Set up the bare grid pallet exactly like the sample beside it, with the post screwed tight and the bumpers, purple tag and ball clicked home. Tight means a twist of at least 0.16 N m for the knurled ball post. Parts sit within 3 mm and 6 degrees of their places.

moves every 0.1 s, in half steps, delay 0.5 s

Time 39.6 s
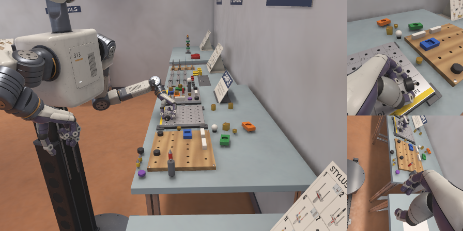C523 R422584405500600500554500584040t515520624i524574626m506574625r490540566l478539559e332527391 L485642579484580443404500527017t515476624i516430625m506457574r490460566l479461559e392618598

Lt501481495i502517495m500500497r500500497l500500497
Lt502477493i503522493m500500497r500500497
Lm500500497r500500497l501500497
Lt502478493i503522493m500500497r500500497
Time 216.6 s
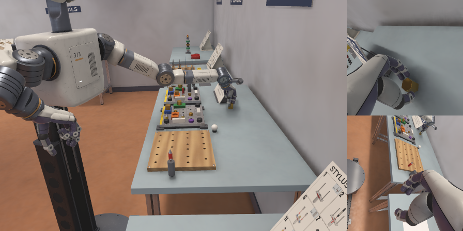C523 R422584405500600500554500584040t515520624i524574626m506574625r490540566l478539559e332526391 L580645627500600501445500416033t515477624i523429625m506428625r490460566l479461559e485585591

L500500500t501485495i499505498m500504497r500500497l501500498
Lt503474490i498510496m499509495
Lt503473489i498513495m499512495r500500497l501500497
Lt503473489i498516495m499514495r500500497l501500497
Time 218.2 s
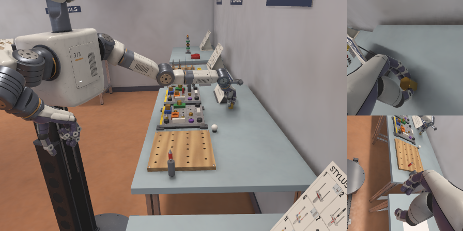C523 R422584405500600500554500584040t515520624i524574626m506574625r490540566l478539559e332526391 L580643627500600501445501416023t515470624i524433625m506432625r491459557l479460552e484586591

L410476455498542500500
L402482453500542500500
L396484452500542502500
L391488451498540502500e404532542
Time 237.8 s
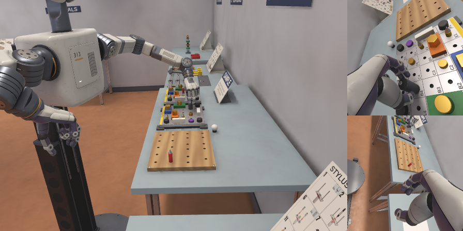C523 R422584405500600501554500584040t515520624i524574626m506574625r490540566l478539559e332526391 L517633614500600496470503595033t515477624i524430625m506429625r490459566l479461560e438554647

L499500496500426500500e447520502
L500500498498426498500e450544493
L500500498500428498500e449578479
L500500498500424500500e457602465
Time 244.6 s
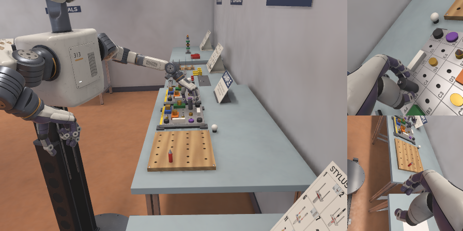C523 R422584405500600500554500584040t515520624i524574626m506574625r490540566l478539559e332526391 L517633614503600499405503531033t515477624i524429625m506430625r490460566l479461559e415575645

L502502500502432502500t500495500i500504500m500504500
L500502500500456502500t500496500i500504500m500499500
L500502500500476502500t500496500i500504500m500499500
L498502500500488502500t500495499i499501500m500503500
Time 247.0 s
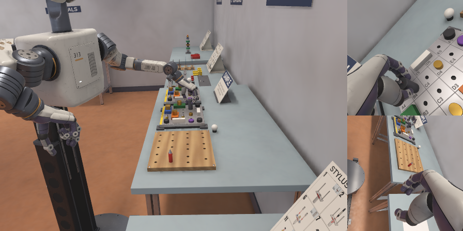C523 R422584405500600501554500584040t515520624i524574626m506574625r490540566l478539559e332526391 L517633614502600499408503539018t515469624i524437625m506434625r490458556l478458551e417572646

L502500500500586500500t502477492i498509497m500511496
L502500500500580500500t501478492i498508497m500510496
L500500498500580500500t501479493i498507498e570538459
L502502498500586500500t501480493m500509496
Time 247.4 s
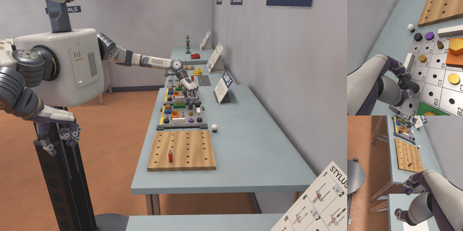C523 R422584405500600500554500584040t515520624i524574626m506574625r490540566l478539559e332526391 L517633614502600497446503584018t515469624i524438625m506435625r490457556l478458551e430570646

L502502498500586502500t501481494i499507498
L502500498502578502500m500509497
L501500496502564502500t500488496i499504498m500506498e549504467
L499500496502542500500t500497500i499501500m500501500
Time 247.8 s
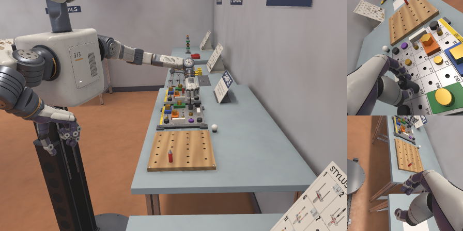C523 R422584405500600500554500584040t515520624i524574626m506574625r490540566l478539559e332526391 L517633615500600496503504600018t515469624i524438625m506435625r490457556l478458551e445572640

L499500496500522500500t500501500i500498500m500498500e517492493
L499502496500504500500t500503500i500496500m500496500
L500502498502486502500t499505499i500493500m500494500r500500501l500500501e494488509
L498502500502462502500t499505499m500496500r500503503l500502504
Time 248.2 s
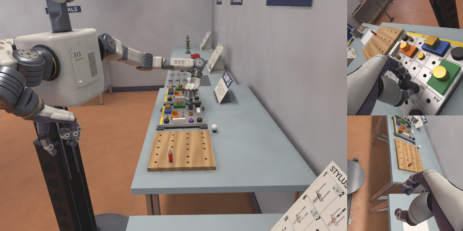C523 R422584405500600500554500584040t515520624i524574626m506574625r490540566l478539559e332526391 L518633615498600497556504583019t515470624i524438625m506435625r490457556l478458551e458576632

L498500500500442500500r500502506l501503504
L498500500500426500500t500501500r500501504l500501504
L498500500500418500500i500499500r500500502l500500502e435468546
L500498500500424498500r500500502l500500502
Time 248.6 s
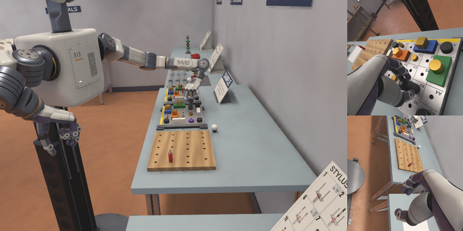C523 R422584405500600500554500584040t515520624i524574626m506574625r490540566l478539559e332526391 L518633614498600497566504575026t516474625i524434625m506432625r490457556l478458551e459574632

L500500500500434498500
L500500498500442498500r500500502l501500502
L499500496498446500500r500500502e455474522
L501500496498438500500r500500502l500500502e437522514
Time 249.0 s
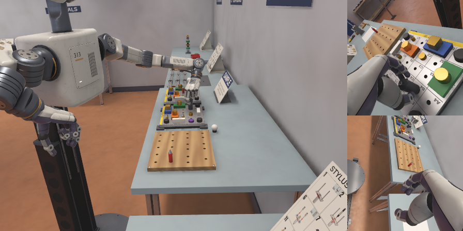C523 R422584405500600501554500584040t515520624i524574626m506574625r490540566l478539559e332526391 L517634614498600497529503596034t515478624i524430625m506429625r490459561l478460555e449570640

L500502500500428500500r500500502l500500502e420548509
L499500504502424498500
L498498502502422498500
L500498498500420500500
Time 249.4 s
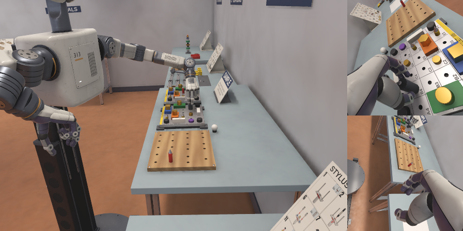C523 R422584405500600501554499584040t515520624i524574626m506574625r490540566l478539559e332526391 L517634614500600497484503599034t515477624i524429625m506429625r490459563l479461558e440560646

L499500496500420500500e449522497
L501500496500420500500e445570478
L502500498500418498500e452600460
L502500500500410500500e469600453
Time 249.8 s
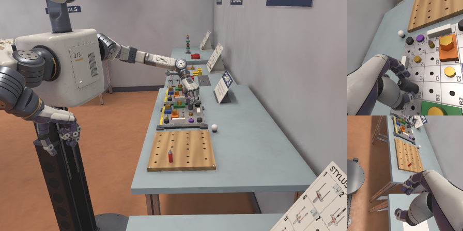C523 R422584405500600500554500584040t515520624i524574626m506574625r490540566l478539559e332526391 L517634614502600497439503579034t515477624i524429625m506429625r490459566l478461560e424567647

L502500500500402500500
L504500499502398500500
L504502497502398500500t500496500i500504500m500504500
L504500499502410500500
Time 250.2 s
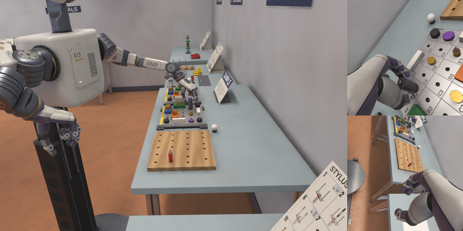C523 R422584405500600500554500584040t515520624i524574626m506574625r490540566l478539559e332526391 L517634614503600499406503535034t515477624i524429625m506429625r490459566l478461560e414578644

L502500500500426502500i500504500m500504500
L500502500500452502500t500497500i500504500m500505500
L500504500500472502500i500504500m500505500
L498502500502486502500t500497500m500499500
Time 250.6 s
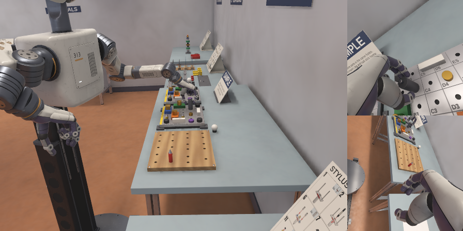C523 R422584405500600500554500584040t515520624i524574626m506574625r490540566l478539559e332526391 L517633614504600500405504468033t515477624i524429625m506429625r490459566l478461560e415596632

Lt500497500i500499500
L498502498500500502500t500496499i499502499m500505498
Lt501485495i498509497m500511496r500500498l501500498
L500500500t502480493i498513496m500514495r500500497
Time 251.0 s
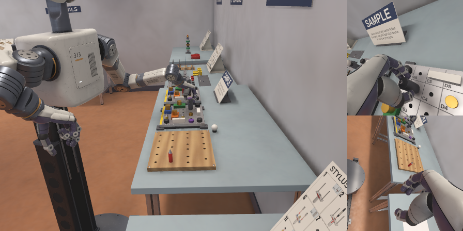C523 R422584405500600500554500584040t515520624i524574626m506574625r490540566l478539559e332526391 L518633614504600502429504429024t515473624i524435625m506434626r490459566l478461560e422604625

L500500500500504500500t502476491i498515495m499515494l501500497
L500500500500508500500t502475490r500500497
L498500498500522500500r500500497l500500498
L498500500500542500500r500500497l500500498
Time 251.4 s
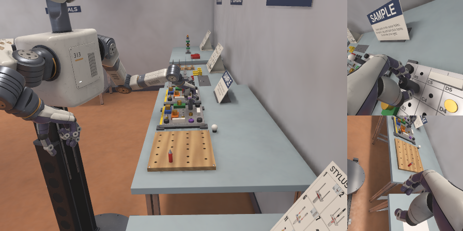C523 R422584405500600501554500584040t515520624i524574626m506574625r490540566l478539559e332526391 L518633614503600502432504427021t515470624i524435625m506434625r490459566l478461560e423604624

L498500500500564500500t502475490i498515495m500514494r500500497l500500498
L498500500500586500500t502473489m500515494l500499498e454430561
L498500500500598500500t502474490r500499497l500499498
L496502501498602500500t502475490i498514495m500514494l500499498
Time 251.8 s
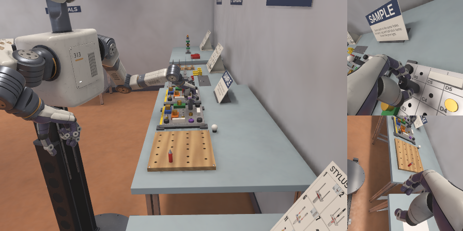C523 R422584405500600500554500584040t515520624i524574626m506574625r490540566l478539559e332526391 L518633614503600502429504430018t516469623i524437625m505436625r490459562l479461556e422603626

L496502501498600500500t502477491m501513494l500499498
L498502500498594500500t501478492i498513496m501513495r499499499e520416543
L498500500500586500500t501479492i498512496l500499499
L498500500500584500500m500512495r499499499
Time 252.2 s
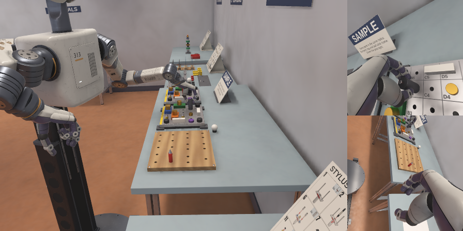C523 R422584405500600501554499584040t515520624i524574626m506574625r490540566l478539559e332526391 L518634614503600501404503471018t516469623i524437625m505436625r490459559l479460554e414590636

L500500500498586500500t502480493i497511496r500499499
L500500500498592500500
L500502498498598500500i498510497
L500500498500598500500
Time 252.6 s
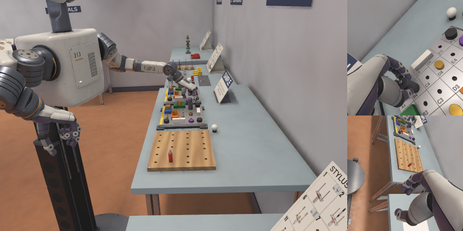C523 R422584405500600500554500584040t515520624i524574626m506574625r490540566l478539559e332526391 L517634614503600499407503537018t515469623i524437625m506435625r490458557l478459551e417574646

L500500500500590500500t503477492i499510497
L498500500500584500500e573522466
L498500500500584500500t502479493m499511496
L500502498500586500500
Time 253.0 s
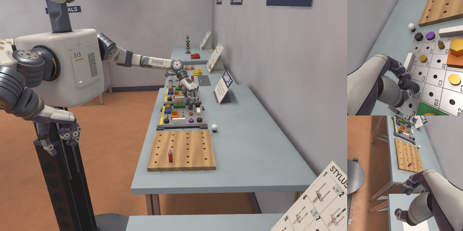C523 R422584405500600500554500584040t515520624i524574626m506574625r490540566l478539559e332526391 L517634614501600497446503584018t515470623i523438625m506436625r490457556l478458551e430571645

L500500498500584500500
L500500498500576502500t502480493i498509497m500509496
L500500498502560502500t501489497i499505499m500505498e545502469
L500500498502538500500t500499500i500501500m500501500
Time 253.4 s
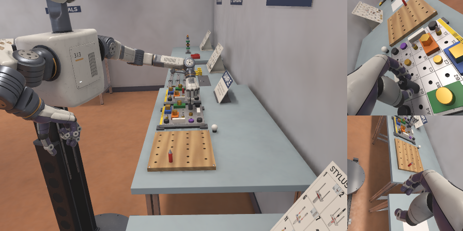C523 R422584405500600500554500584040t515520624i524574626m506574625r490540566l478539559e332526391 L518634615500600497506503600018t515470624i524438625m506436625r490457556l478458551e446573640

Lt499502500i500498500m500498500e512490498
L498502500500500500500t499503500i500496500m500496500
L498502500500480500500t499504500i500493500m500493500r500501502l500501501e490490514
L500502500500458500500t499504500r500501504l501502503
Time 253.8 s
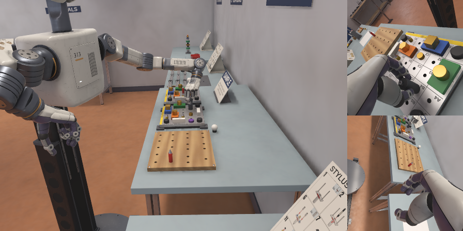C523 R422584405500600500554500584040t515520624i524574626m506574625r490540566l478539559e332526391 L518634615498600497558504581018t516471624i524438625m505437625r490457556l478458551e458576631

L500500500500440500500i500496500m501497500l501502506
L498500500500424500500r500501506l500500504
L498498500500418500500l500500502
L498498500500420500500r500501505l500500502
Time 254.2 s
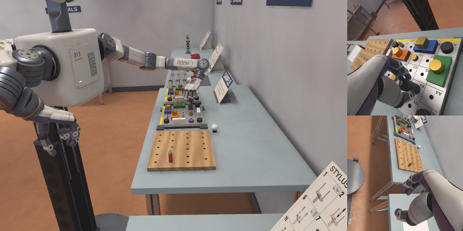C523 R422584405500600500554500584040t515520624i524574626m506574625r490540566l478539559e332526391 L518634614498600497565504576026t516474624i524435625m505434625r490457556l478458551e459575632

L500498498500430500500t500499500r500500502e444456537
L502500498500434498500r500500502l500500502e442484527
L502500498500430498500e426526516
L498500500500422498500
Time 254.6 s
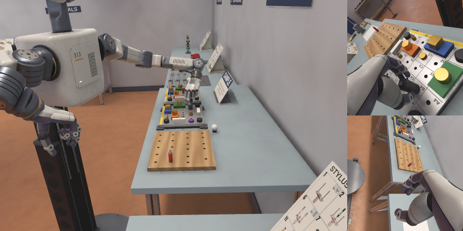C523 R422584405500600501554500584040t515520624i524574626m506574625r490540566l478539559e332526391 L517634614498600497526503596033t515478624i524430625m506429625r490459562l478460556e448569640

L498498502500416498500l501501501
L498498500500414500500
L500500498500416500500e440512503
L500500498500418500500e441548487
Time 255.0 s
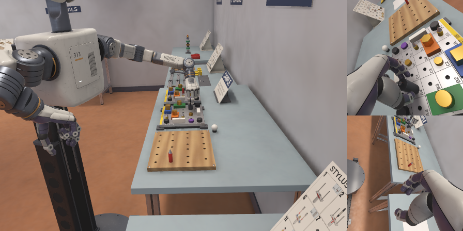C523 R422585405500600501554500584040t515520624i524574626m506574625r490540566l478539559e332526391 L517634614500600497477503597033t515477624i524429625m506429625r490460566l478460558e436566646

L502500498500418498500e442590464
L502500498500412498500e456606449
L502502498500406500500
L502502498500400502500
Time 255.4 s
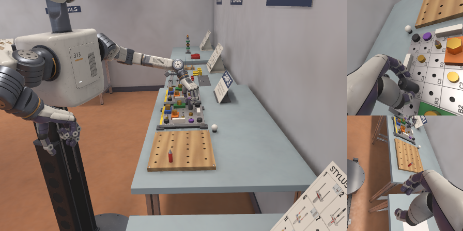C523 R422584405500600500554500584040t515520624i524574626m506574625r490540566l478539559e332526391 L517634614502600498427503568033t515477624i524429625m506429625r490460566l479461559e421569647

L504500497500398500500
L504502497502400500500t500496500i500504500m500505500
L504502499502414502500
L502500500500434502500t500496500i500504500m500505500
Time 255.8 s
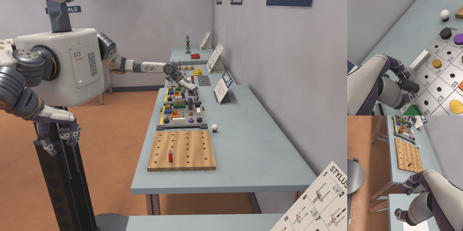C523 R422584405500600500554500584040t515520624i524574626m506574625r490540566l478539559e332526391 L517634614504600499401504515033t515477624i524429625m506429625r490460566l479461560e412587639

L500502500500456502500t500497500i500504500m500501500
L500502498500476502500t500497500i500504500m500499500
L500502498t500497500
L500502498500498502500t500491498i499504499m500506498r500500499l500500499
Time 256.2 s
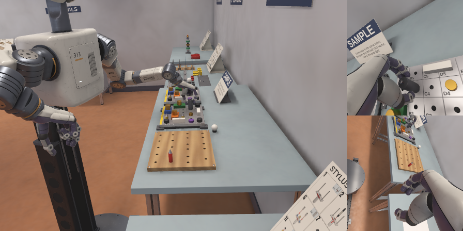C523 R422584405500600500554500584040t515520624i524574626m506574625r490540566l478539559e332526391 L518633614504600501414504448028t515475624i524432625m506432625r490460566l479461560e418603626

Lt502479493i498510497m499513496r500500497l500500498
Lt503472489i497515495m499516494l501500497
Lt502480492i498511496m500511495r500500497
L498500500500504500500t502482494i498510497m500510496r500500497l501499497
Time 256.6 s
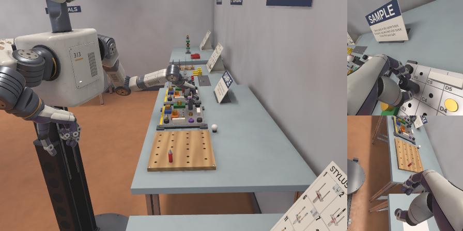C523 R422584405500600500554500584040t515520624i524574626m506574625r490540566l478539559e332526391 L518633614504600502432504427023t515471624i524435625m506433626r490460566l479461560e422607621

L498500500500512500500t502483494i499509497r500500497
L498500500500528500500t502482494r500500497l500500498
L498500500500548500500r500500497l500500498
L498500500500570500500t501483494m500509496l500500498
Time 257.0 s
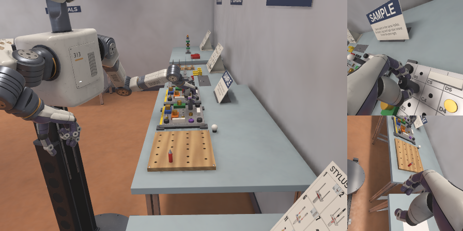C523 R422584405500600500554500584040t515520624i524574626m506574625r490540566l478539559e332526391 L518634614503600502432504427018t515469624i524437625m506435625r490460563l479461557e423607621

L498500500500590500500t502481493m500510496r500499498l500499498
L498500500500602500500t502478492i498511496m500512495
L496502501500606500500t502477491i498512496r500499498l500499499
L498500500498600500500t502477491m500513495r499499499l500499499
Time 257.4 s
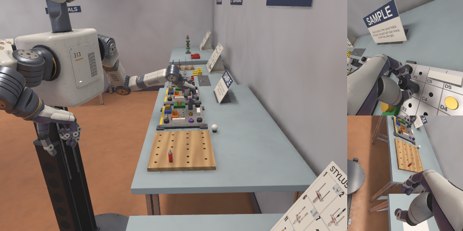C523 R422584405500600501554500584040t515520624i524574626m506574625r490540566l478539559e332526391 L518634614503600502423504437019t516469624i524437625m506435625r490460560l479460554e419604625

L498500500498594500500r499499499
L500500500498590498500t503477491r499499499e537454522
L500500500498590498500
L500500500500590500500
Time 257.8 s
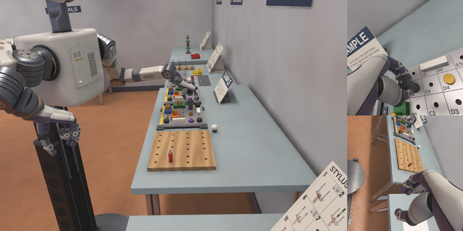C523 R422584405500600501554499584040t515520624i524574626m506574625r490540566l478539559e332526391 L518634614503600500400503495018t515469623i524437625m506435625r490459558l479459552e413587638

L500500498500596500500
L500500498500600500500
L500500498498596500500
L500500500500590500500t503477492i498510497m499511496r500499500
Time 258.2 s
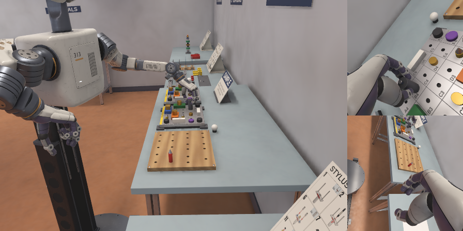C523 R422584405500600500554500584040t515520624i524574626m506574625r490540566l478539559e332526391 L517634614502600498418503557018t515469623i524437625m506435625r490458556l478459551e420576644

L498500500500588500500
L500500498500590500500e578532451
L500500498500588502500t502481493i498508497m500509496
L500500498502578502500t502479493i498509497
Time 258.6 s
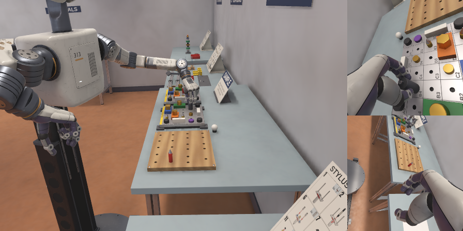C523 R422584405500600500554500584040t515520624i524574626m506574625r490540566l478539559e332526391 L518634614501600497471503596018t515470624i524438625m506436625r489458556l478459551e437573643

L500500498502564500500t501486496i499506498m500506498e549494471
L500500498502542500500t500497500i500502500m500502500
L498500498500520500500t500501500i501499500m500498500e518486497
L498500498500502502500t500503500i500497500m500496500
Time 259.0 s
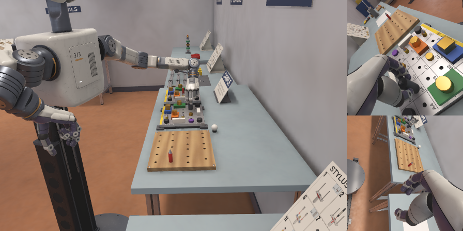C523 R422584405500600500554500584040t515520624i524574626m506574625r490540566l478539559e332526391 L518634615499600496533504594018t515470624i524438625m505436625r490457556l478459551e452577635

L500500500500484502500t499504499i500494500m500494500r500500501l500500501e492486512
L500502500502462500500t499504500i500494500r500501502l500500503
L498502500502444500500m501497500r500502506l500501503
L498500500500428500500i500498500m501499500r500501504l501502505e440484539
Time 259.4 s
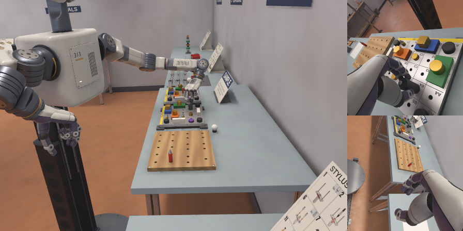C523 R422584405500600500554500584040t515520624i524574626m506574625r490540566l478539559e332526391 L518634615498600497566504575021t516472624i523437625m505436625r490457556l478459551e460576631

L498498500498418498500l500501503
L500498500500422498500r500500502l500500503
L500498500500434500500l500500502
L500500498500442500500r500500502
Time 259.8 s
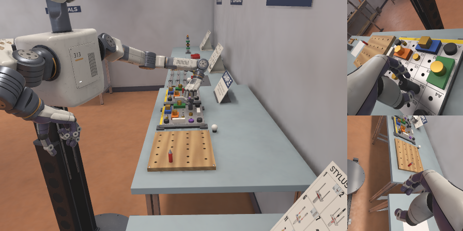C523 R422584405500600501554500584040t515520624i524574626m506574625r490540566l478539559e332526391 L518634614497600498553503585031t515476624i524431625m505430625r490458558l478459553e455573635

L501500496500444498500r500500502l501500501e451478523
L501502496500436498500r500500502l501500501e433522514
L498500500500428498500e420544509
L497500505500422500500r500501501l500501501
